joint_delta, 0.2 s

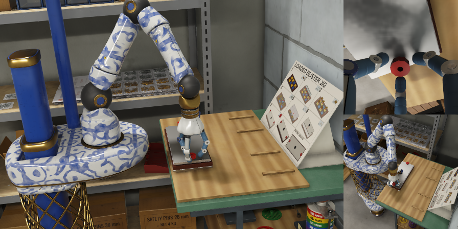R joints -18 27 -50 128 34 39 -2, 372 -150 67, -1 0 -100, 58 -82 -1, 41, tips 0 -28 147, 24 14 147, -25 14 147. Torso joints 543. Base. Camera 195 -1430 766, 8 92 -39, 99 -12 -6

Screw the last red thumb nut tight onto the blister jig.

R557473572500439478282499t500500500i500500500m500500500
